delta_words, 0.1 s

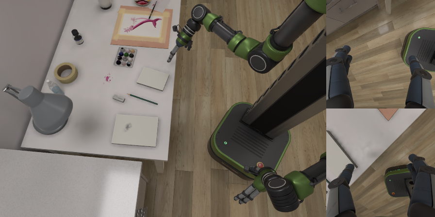R 78 911 717, -17 99 1, 72 12 68, 124, tips 0 -71 146, 12 70 147, -12 70 147. L 331 909 61, -25 97 -6, 52 19 83, 126, tips 0 75 145, 12 -74 147, -12 -74 147. Camera 982, -1 92 40, 100 1 0

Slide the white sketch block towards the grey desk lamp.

R left 4 up 3 near 31 tipaway 2 ccw 3 tipleft 2 close 20t500511500i500489500m500489500 L left 12 down 1 away 2 tipnear 3 cw 6 tipleft 2
